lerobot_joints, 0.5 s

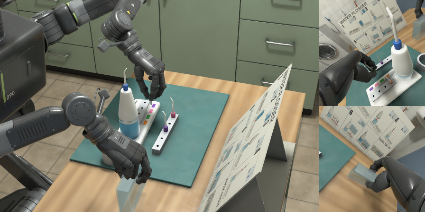R joints 113 44 -91 95 -104 69 -136, 603 -179 108, 0 0 -100, 98 19 0, 28, tips 15 23 124, 24 67 126, 7 67 126, -10 43 56, -22 42 51. L joints 123 49 -97 125 67 -72 84, 493 124 118, 11 -16 -98, -99 1 -11, 3, tips 15 -38 124, 24 -54 125, 5 -57 125, -10 -43 56, -22 -42 51. Torso joints 181. Base. Camera 1083 -901 954, -39 70 -60, 89 45 -4
{"right_j1.pos": 113.5, "right_j2.pos": 44.1, "right_j3.pos": -91.5, "right_j4.pos": 95.3, "right_j5.pos": -104.3, "right_j6.pos": 69.3, "right_j7.pos": -136.2, "right_grip.pos": 29, "right_thumb_x.pos": 15.3, "right_thumb_y.pos": 23.5, "right_thumb_z.pos": 124.4, "right_index_x.pos": 23.7, "right_index_y.pos": 66.7, "right_index_z.pos": 125.7, "right_middle_x.pos": 6.6, "right_middle_y.pos": 66.8, "right_middle_z.pos": 125.7, "right_ring_x.pos": -10.1, "right_ring_y.pos": 43.3, "right_ring_z.pos": 55.6, "right_little_x.pos": -22.1, "right_little_y.pos": 42.2, "right_little_z.pos": 50.6, "left_j1.pos": 122.9, "left_j2.pos": 49.1, "left_j3.pos": -97.5, "left_j4.pos": 124.9, "left_j5.pos": 67.2, "left_j6.pos": -71.9, "left_j7.pos": 83.5, "left_grip.pos": 3, "left_thumb_x.pos": 15.4, "left_thumb_y.pos": -37.7, "left_thumb_z.pos": 123.9, "left_index_x.pos": 24.0, "left_index_y.pos": -54.3, "left_index_z.pos": 124.9, "left_middle_x.pos": 5.4, "left_middle_y.pos": -56.6, "left_middle_z.pos": 125.5, "left_ring_x.pos": -10.0, "left_ring_y.pos": -43.1, "left_ring_z.pos": 55.8, "left_little_x.pos": -21.8, "left_little_y.pos": -41.6, "left_little_z.pos": 50.7, "t1.pos": 181.1, "forward.pos": 0.0, "left.pos": 0.0, "turn_left.pos": 0.0}

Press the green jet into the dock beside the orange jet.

{"right_j1.pos": 113.5, "right_j2.pos": 44.1, "right_j3.pos": -91.4, "right_j4.pos": 95.3, "right_j5.pos": -104.3, "right_j6.pos": 69.4, "right_j7.pos": -136.1, "right_grip.pos": 14, "right_thumb_x.pos": 16.2, "right_thumb_y.pos": 38.5, "right_thumb_z.pos": 121.2, "right_index_x.pos": 22.1, "right_index_y.pos": 59.7, "right_index_z.pos": 124.1, "right_middle_x.pos": 5.8, "right_middle_y.pos": 59.2, "right_middle_z.pos": 122.7, "right_ring_x.pos": -10.4, "right_ring_y.pos": 42.7, "right_ring_z.pos": 55.6, "right_little_x.pos": -21.7, "right_little_y.pos": 42.2, "right_little_z.pos": 50.6, "left_j1.pos": 124.7, "left_j2.pos": 33.3, "left_j3.pos": -101.3, "left_j4.pos": 128.5, "left_j5.pos": 68.5, "left_j6.pos": -99.8, "left_j7.pos": 126.4, "left_grip.pos": 0, "left_thumb_x.pos": 16.9, "left_thumb_y.pos": -58.9, "left_thumb_z.pos": 115.5, "left_index_x.pos": 21.7, "left_index_y.pos": -44.1, "left_index_z.pos": 120.5, "left_middle_x.pos": 5.3, "left_middle_y.pos": -44.0, "left_middle_z.pos": 119.0, "left_ring_x.pos": -10.3, "left_ring_y.pos": -42.6, "left_ring_z.pos": 55.8, "left_little_x.pos": -21.4, "left_little_y.pos": -41.6, "left_little_z.pos": 50.6, "t1.pos": 180.9, "forward.pos": 0.1, "left.pos": 0.1, "turn_left.pos": 0.0}
